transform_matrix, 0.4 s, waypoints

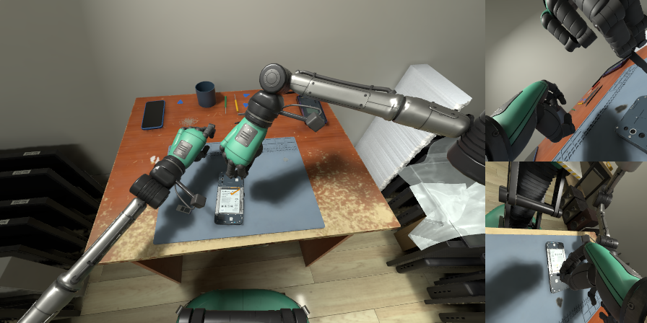R 428 -3 846, 11 3 -99, -78 63 -7, 0, tips 13 38 124, 21 48 122, 4 54 123, -9 33 67, -19 34 62. L 548 96 825, 73 -26 -63, -52 38 -76, 10, tips 17 -29 107, 18 -65 108, 6 -43 74, -10 -40 66, -21 -40 60. Base. Head 0 44. Camera 148 0 1257, 60 0 -80, 0 -100 0
right matrix: -0.622 -0.775 0.111 0.428 -0.778 0.628 0.033 -0.003 -0.095 -0.065 -0.993 0.846; gripper: 0.000; thumb: 0.013 0.038 0.124; index: 0.021 0.048 0.122; middle: 0.004 0.054 0.123; ring: -0.009 0.033 0.067; little: -0.019 0.034 0.062
left matrix: -0.440 -0.524 0.730 0.548 -0.887 0.383 -0.259 0.096 -0.144 -0.761 -0.633 0.825; gripper: 0.010; thumb: 0.017 -0.029 0.107; index: 0.018 -0.065 0.108; middle: 0.006 -0.043 0.074; ring: -0.010 -0.040 0.066; little: -0.021 -0.040 0.060
base: 0.000 0.000 0.000
head: 0.003 0.766

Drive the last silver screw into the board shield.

right matrix: -0.650 -0.751 0.112 0.427 -0.754 0.657 0.029 -0.003 -0.095 -0.065 -0.993 0.847; thumb: 0.011 0.046 0.122; index: 0.020 0.047 0.122; middle: 0.005 0.049 0.120; little: -0.018 0.034 0.063
left matrix: -0.440 -0.524 0.730 0.548 -0.887 0.383 -0.259 0.096 -0.144 -0.761 -0.633 0.824; thumb: 0.017 -0.028 0.107; ring: -0.010 -0.040 0.065
head: 0.004 0.766
